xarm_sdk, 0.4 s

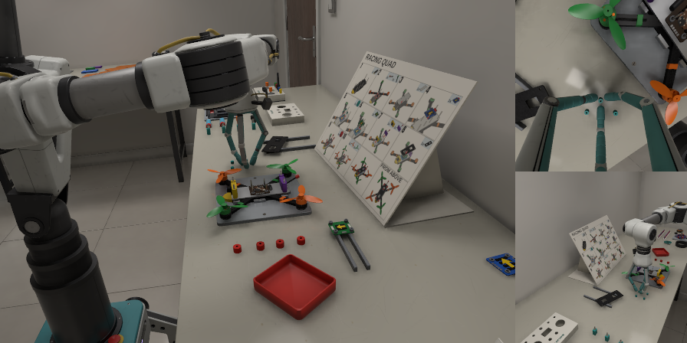R 512 87 15, 0 -1 -100, -95 -30 0, 16, tips 0 -14 199, 12 6 199, -14 7 199. Base. Camera 468 -860 428, 7 90 -42, 99 -11 -8
arm.set_servo_cartesian([512.0, 87.2, 15.2, -180.0, -0.3, -72.6])
arm.set_gripper_position(78)
arm.move_thumb(0.0, -13.7, 199.3)
arm.move_index(12.4, 6.0, 199.4)
arm.move_middle(-14.0, 7.3, 199.3)
base.move(0.0, 0.0, 0.0)

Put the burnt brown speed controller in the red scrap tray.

arm.set_servo_cartesian([511.8, 87.2, 36.0, -179.9, -0.3, -72.7])
arm.set_gripper_position(82)
arm.move_thumb(0.0, -14.2, 199.3)
arm.move_index(12.9, 6.6, 199.4)
arm.move_middle(-13.0, 7.3, 199.3)
